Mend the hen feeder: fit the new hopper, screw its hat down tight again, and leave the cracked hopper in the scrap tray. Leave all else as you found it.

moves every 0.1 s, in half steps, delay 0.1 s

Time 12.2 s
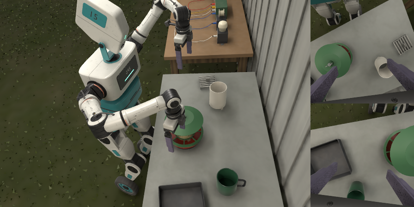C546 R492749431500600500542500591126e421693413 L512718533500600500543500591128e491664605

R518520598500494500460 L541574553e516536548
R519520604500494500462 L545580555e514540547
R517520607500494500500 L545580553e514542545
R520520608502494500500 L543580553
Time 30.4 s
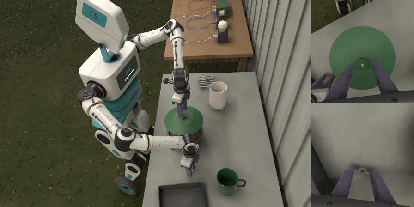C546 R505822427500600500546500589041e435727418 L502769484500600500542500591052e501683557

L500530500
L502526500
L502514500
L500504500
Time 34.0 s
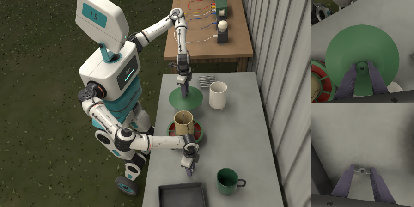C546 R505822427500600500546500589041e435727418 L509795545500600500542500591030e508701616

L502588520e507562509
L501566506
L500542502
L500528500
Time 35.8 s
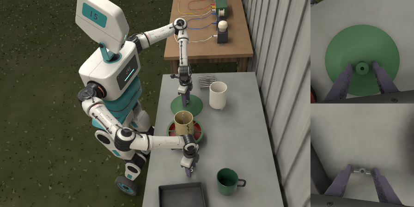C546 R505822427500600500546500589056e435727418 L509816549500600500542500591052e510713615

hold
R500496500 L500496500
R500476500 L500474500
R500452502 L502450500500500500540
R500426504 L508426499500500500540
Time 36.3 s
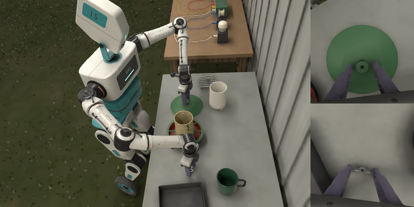C546 R505817427501600500546500589056e435724417 L509810549500600500542500591052e509710617

R499410508500500502540 L518408498500500500540e486458518
R498404518500500502540 L530404498500500500540e486456514
R498408532500500500540e498450498 L542406497500500500540
R497410543500500500540e498446502 L554414495502500502526
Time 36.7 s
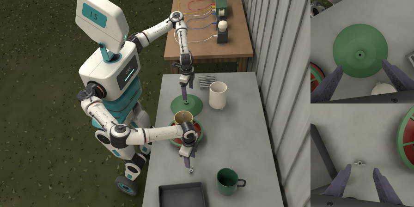C546 R505797431501600500546500589079e433714415 L516790549500600499542500591123e506702621

R496412549500500502540 L564422494
R496414551500500502532 L578442492
R497416555 L592464493
R497420559 L602482491
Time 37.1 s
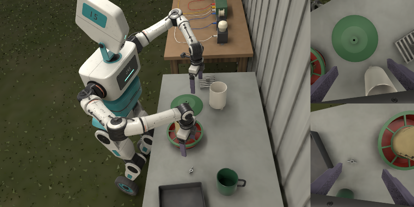C546 R504778442500600500546500589125e433704417 L532776547499600500542500591128e507698616

R496426565 L604490491500500498500e517498456
R495438575 L602492491
R496450583 L594496492
R496472593 L570508493
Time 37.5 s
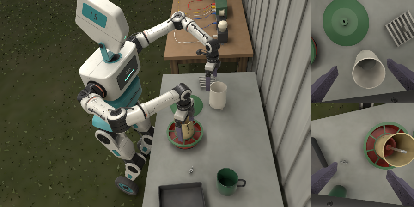C546 R503763459500600500546500589128e437697422 L554774545499600500543500590128e511699606

R494488597 L542520497
R494496597e531484540 L518516500
R495502589
R496514563
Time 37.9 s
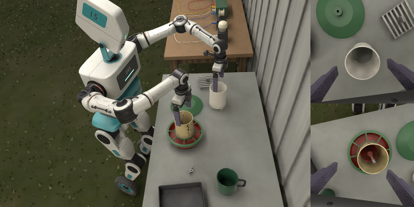C546 R502762481500600499546501589128e444694431 L559777545500600500543500591128e512701602

R498524534
R500518512
hold
hold
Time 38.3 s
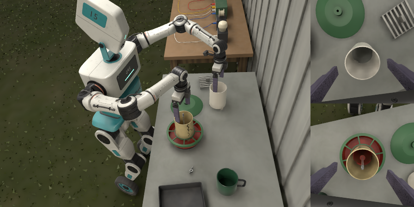C546 R502765484500600500546500589128e446695433 L559777545500600500542500591128e512701602

R500522500 L500518500
R500548502 L502536500
R502564500 L502548502
R502566500 L502550500
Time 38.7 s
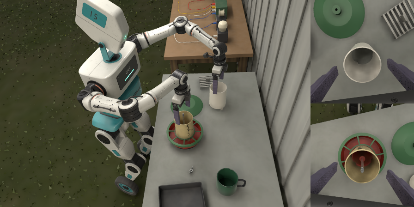C546 R502774484500600500546500589128e447699433 L560783545500600500542500591128e513704602

R498558502 L498544500e503514496
R498546500 L500532500e501506496
R500526500 L500516500
L500506500
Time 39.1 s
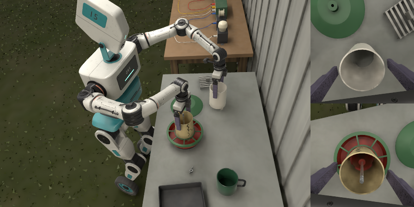C546 R502784484500600500546500589128e448704433 L560791545500600500543500591128e513706601

hold
R500500500500500500471 L500500500500500500471
hold
hold
hold
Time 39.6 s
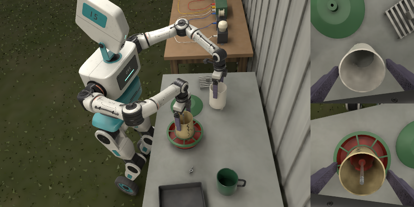C546 R502784484500600500546500589111e448704433 L560791545500600500542500591103e513706601

hold
hold
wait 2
R500474500
R500444500
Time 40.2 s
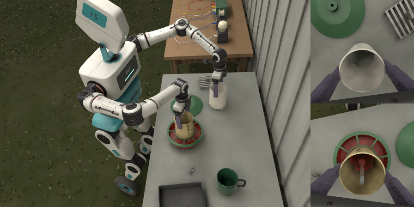C546 R502782484500600500546500589103e448703433 L560791545500600500542500591104e513706601

R500416500e488454501
R500398500e487446506 L500494500
R500390500e487448508 L498472498
R500390500e489454511 L495446495
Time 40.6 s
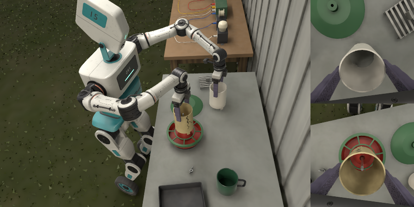C546 R502758484500600500546500589103e446693434 L559787545500600500542500591104e513705601

R500390500e488452516 L484424482
R500392498 L468414468
R497396488 L453418449
R494406470500502498500 L442428441
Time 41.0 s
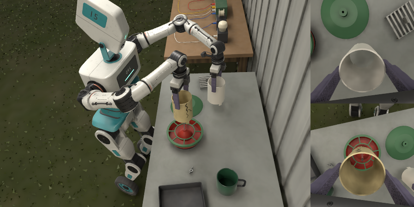C546 R501738483500600500546500589103e443683437 L553771538500600500542500591104e512698600

R490442437500508498500 L439434435e494462468
R484480407500514500500 L437436435e492460465
R483510395500514500500 L437436433e491464461
R481528396500514500500 L437436435e489464457
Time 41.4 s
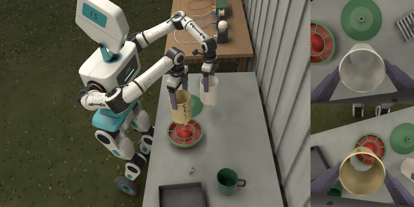C546 R498732462501600500554499584103e435682428 L538755522500600501542499591104e510689593

R481538400500514502500 L440436437e486464453
R484542401500512502500 L440434437e484466452
R484544403498512500500 L439436435e481466448
R484544403498514500500 L439436435e479466444
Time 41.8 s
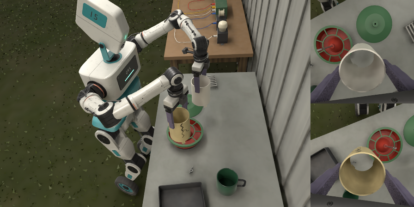C546 R495740443500600501561500579103e426689417 L526743510500600501542499591104e506681582

R484544403500514500500 L437438435e475468443
R484544403500514500500 L437444433e470470439
R484544401498512500500 L433458428e468476436
R484542401498512500500 L431480428e470486435
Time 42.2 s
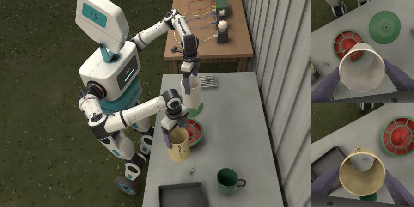C546 R491750422500600500569500573103e418695410 L512731495500600501542499591104e500675568

R482542404500514500500 L440522437e481502448
R484544403500514498500 L456560451
R486544403498514498500 L477590475
R484544403498512500500 L493602493
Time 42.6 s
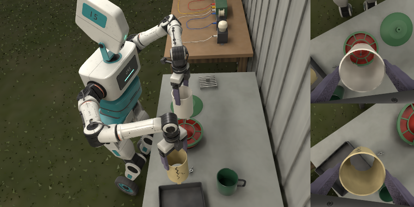C546 R488760400501600501576499565103e413701406 L502742484500600501542499591104e499678559

R484542405498512500500 L500606502e525538503
R485540411500512500500 L500600502e518534500
R488538435500510500500 L500580500e514530498
R494534465 L500554500e510524497
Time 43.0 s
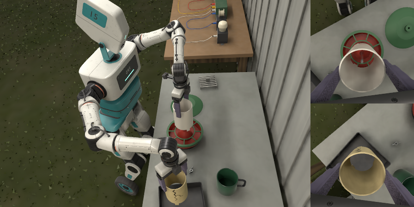C546 R484769382500600501581499558103e413706405 L502763484500600500542500591104e503686558

R498518486 L500526502e506512499
R500506498498500500500 Le502504502
hold
hold
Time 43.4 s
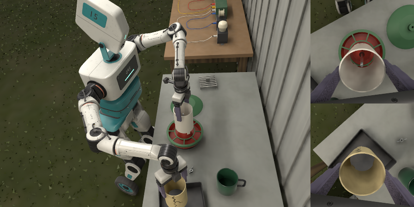C546 R484772380500600500581500558103e413707405 L502767484500600500542500591104e504688558

hold
hold
R500498502
hold
R500498502
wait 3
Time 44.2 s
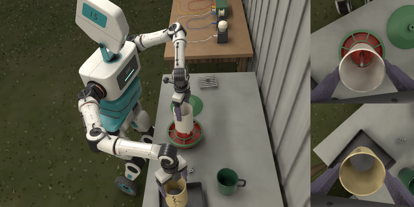C546 R484772380500600500581500558103e413707405 L502767484500600500542500591104e504688558

R498522500 L498516500
R498548500 L498532500
R500562498 L500538500
R502560500 L500534500
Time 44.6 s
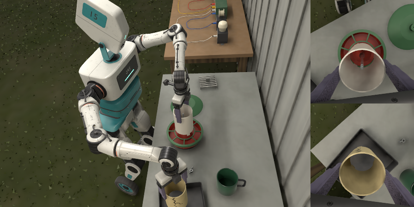C546 R484780380500600500581500558103e413710405 L502772484500600500542500591104e505691558

R500546500 L500534500
R500530500 L500534500e501510496
R500520500 L500534500
R500518500e502498502 L500530500
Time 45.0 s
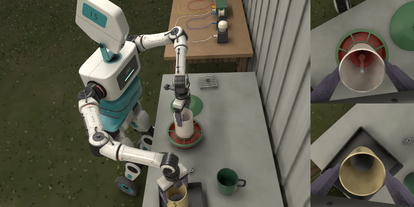C546 R484789380500600500581500558103e413714405 L502780484500600500543500591104e505694556

R500510500e502494502 L500526500
R500502500 L500520500
L500510500
hold
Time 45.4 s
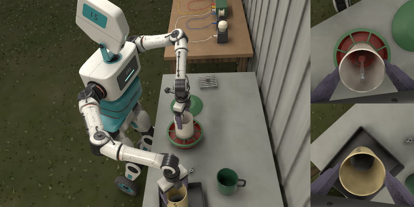C546 R484790380500600500581500558103e414713405 L502784484500600500542500591104e506696556

hold
R500504500500500500524 L500504500500500500524
hold
hold
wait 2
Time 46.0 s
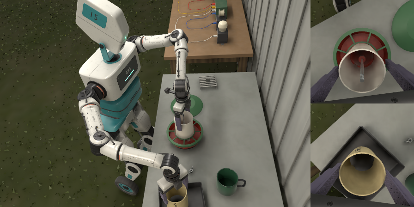C546 R484790380500600500581500558126e414713405 L502785484500600500543500591128e506696556

R500498500
R500484500 L500484500
R500462500 L500462500
R503438506500500500460 L500436502e493464511
